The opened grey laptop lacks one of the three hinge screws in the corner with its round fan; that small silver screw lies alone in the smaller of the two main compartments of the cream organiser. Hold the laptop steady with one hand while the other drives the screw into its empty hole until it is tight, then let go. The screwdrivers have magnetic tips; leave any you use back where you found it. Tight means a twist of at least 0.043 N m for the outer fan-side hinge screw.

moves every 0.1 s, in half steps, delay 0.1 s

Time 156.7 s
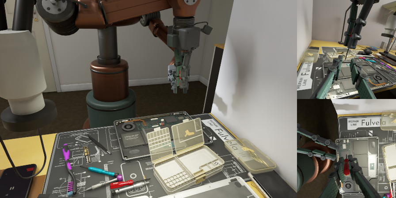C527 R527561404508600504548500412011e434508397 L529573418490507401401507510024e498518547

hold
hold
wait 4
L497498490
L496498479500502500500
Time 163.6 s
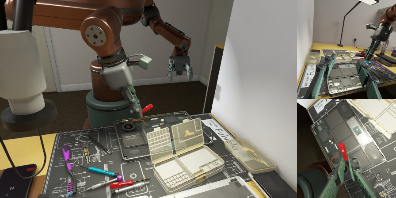C527 R488578378526595520498521402012e389499397 L531565430489505401401508512060e499519564

R393534425495532583500
R393534425496532582500
R402536427497530577500
R413538426498528570500
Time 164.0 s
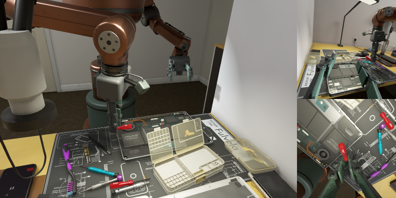C527 R470584365483597517472512405012e403497387 L531565430489505401401508511060e499519564

R439542426498520554500
R465546431497514536500
R487550446
R497548462
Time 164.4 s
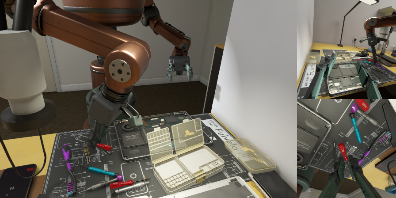C527 R461590355460590520460502408012e415498384 L531565430489505401401508511060e499519564

R501542480
R502532491
hold
R500510500500500500500
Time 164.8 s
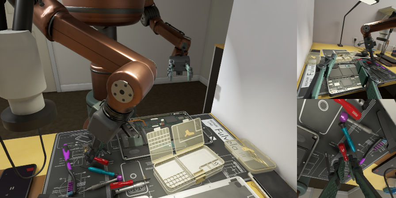C527 R460597350458588519459500409012e423499384 L531565430489505401401508512060e499519564

hold
R502500501
hold
hold
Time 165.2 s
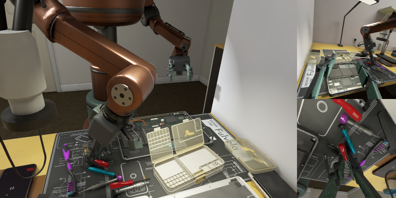C527 R460598350457588519459500409012e424499384 L531565430489505401401508512060e499519564

hold
hold
L502500501
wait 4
R500500500
R500504500
R500506500
